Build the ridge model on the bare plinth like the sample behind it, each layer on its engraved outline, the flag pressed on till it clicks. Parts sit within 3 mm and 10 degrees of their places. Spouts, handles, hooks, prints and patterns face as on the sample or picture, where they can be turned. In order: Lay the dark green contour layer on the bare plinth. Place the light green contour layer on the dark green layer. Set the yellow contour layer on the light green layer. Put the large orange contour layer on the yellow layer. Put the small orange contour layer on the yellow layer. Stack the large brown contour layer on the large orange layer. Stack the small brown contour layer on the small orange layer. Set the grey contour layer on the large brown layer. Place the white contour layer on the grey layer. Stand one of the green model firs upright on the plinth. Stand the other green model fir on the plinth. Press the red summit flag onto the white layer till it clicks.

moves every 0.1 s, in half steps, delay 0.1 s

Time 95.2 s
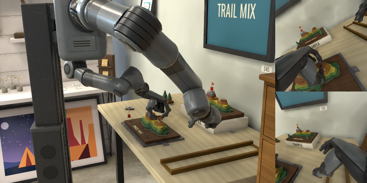C516 R557614532477574563593499536064t517506624i527587625m506587625r487541566e501519444 L519627577507599486414499450007t516471607i525439609m506455564r486457557e422578626

Lm500500502
L500500502
hold
hold
hold
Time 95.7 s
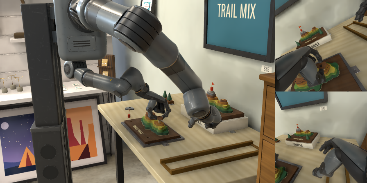C516 R557614532477574563593499536064t517506624i527587625m506587625r487541566e501519444 L519627577507599486414499449008t516471607i525439609m506455566r486457558e422578626

L500502500500498500500
L500506500498494500500
L500510500498492500500
L500510500
L500510500
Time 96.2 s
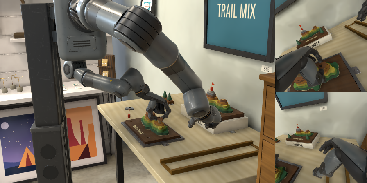C516 R557614532477574563593499536064t517506624i527587625m506587625r487541566e501519444 L519628577507599486416499446008t516471607i525439609m506455566r486457558e422578625

L500510500
L500510500
L500508500
L500506500
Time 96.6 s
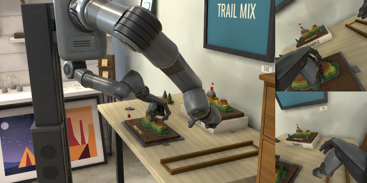C516 R557614532477574563593499536064t517506624i527587625m506587625r487541566e501519444 L519630577507599486416499446008t516471607i525439609m506455566r486457558e422579624

hold
L500502502
Lr500501501
Li499505498
Lt501499500i500503499
L500500500t499500500i500501500r500499499
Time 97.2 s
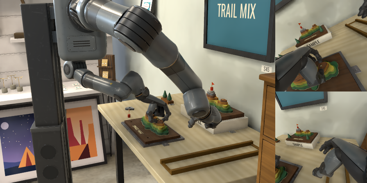C516 R557614532477574563593499536064t517506624i527587625m506587625r487541566e501519444 L519631577508599486416499446008t517471607i525439609m506455566r487458559e422579625

Lt500501500i500499500r500499499
L500498500t500502500i500498500
Lt500503500i500497500
Lt500503500i500497500
Lt501504500i501495500m500501503r500501503
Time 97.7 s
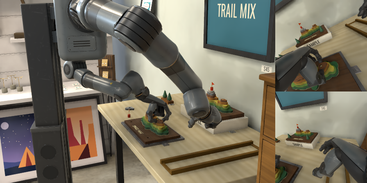C516 R557614532477574563593499536064t517506624i527587625m506587625r487541566e501520444 L519631577507599486416499446012t516474607i525436609m506455566r486457558e422579624

Lt501502500m500500505r500501505
Lm500500506r500501505
L498492504500498500500t500503500i500495500m500500506r500501505
L496480508500496500500t500506500i500494500r500501504
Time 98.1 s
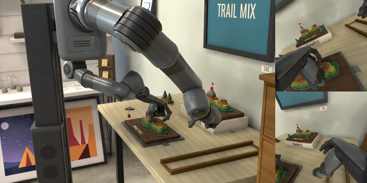C516 R557614532477574563593499536064t517506624i527587625m506587625r487541566e501519444 L519631577508599486416499446016t517477607i526432609m506456571r487458562e422579624

L489466524500488500500t500505500r500501503
L476456553500474500500m500500501r500501502
L463464581500460500500m500500501e450478504
L454482604500448500500r500500501e444472504
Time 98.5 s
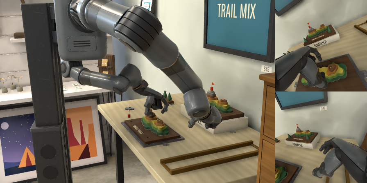C516 R557614532477574563593499536064t517506624i527587625m506587625r487541566e501519444 L515623585510599486424498435024t517482607i526426609m506456574r487460566e417577624

L448496618502442502500e440470498
L446500622502438502500e444470492
L446500622502438500500e451470486
L446502622502438500500e459474481
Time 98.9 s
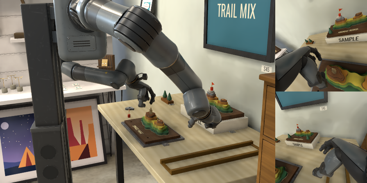C516 R557614532477574563593499536064t517506624i527587625m506587625r487541566e501520444 L505621610514599492458498409024t517482607i526426609m506456575r487460567e405570624

L446502622502438502500e469480475
L446500620502438502500e481488473
L446502622502438502500e491494472
L448506622502438502500e501504478
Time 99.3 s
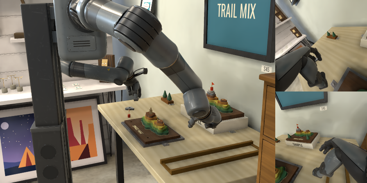C516 R557614532477574563593499536064t517506624i527587625m506587625r487541566e501519444 L493621637516599499502499400024t517482607i526426609m506456575r487460567e397566620

L452522614500442502500e512508502
L457546600500448502500e519514515
L469566577502460500500e522516509
L482578545502476500500e522518501
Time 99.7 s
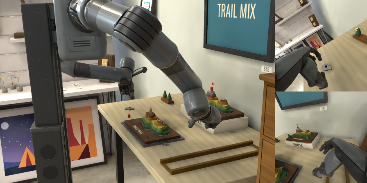C516 R557614532477574563593499536064t517506624i527587625m506587625r487541566e501519444 L483628660514599505542499409024t517482607i526426609m506456575r487460567e399567619

L493570518e520514501
L498546504e512508502
L500522498e506504502
L500508498
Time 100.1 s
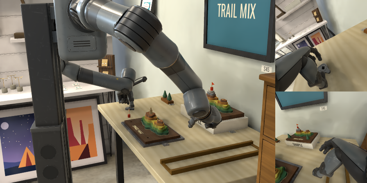C516 R557614532477574563593499536064t517506624i527587625m506587625r487541566e501519444 L482640664514599507548499412024t517482607i526426609m506456575r487460567e402569620

L500502500500500500500
hold
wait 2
L500504500
L500512502
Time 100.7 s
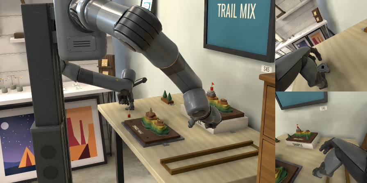C516 R557614532477574563593499536064t517506624i527587625m506587625r487541566e501519444 L482641664514599507548499412024t517482607i526426609m506456575r487460567e403570620

L500518502
L500518500t501497500i500503499
L500514500t500495500i499505499
L500508500
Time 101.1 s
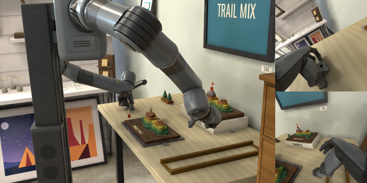C516 R557614532477574563593499536064t517506624i527587625m506587625r487541566e501519444 L482644664514599507548499412024t517482607i526426609m506456575r487460567e403570620

Li500505500
Lt500498500i500504500
Li500502500
Lt500500499r500500499
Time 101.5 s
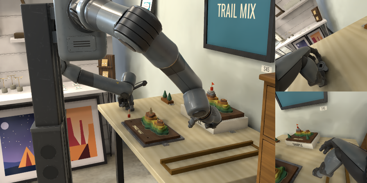C516 R557614532477574563593499536064t517506624i527587625m506587625r487541566e501519444 L482645664514599507548499412017t517478607i526432609m506456575r487460567e404571620

Lt501497499i500504498m500500497r500500497
Lt501494498i500506497
Lm500500497r500500497
Lt500493499i499508498m500500497r500500497
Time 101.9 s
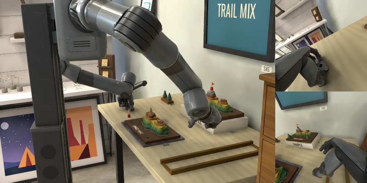C516 R557614532477574563593499536064t517506624i527587625m506587625r487541566e501519444 L482645664514599507548499412016t518477607i526433608m506456573r487460565e404570620

Lt500496499i500506499m500500497r500500497
Lt500498500i500504500m500500497r500500497
L498500500t501497499i500505499m500500497r500500497
L500492500t501496499i500506498m500500497
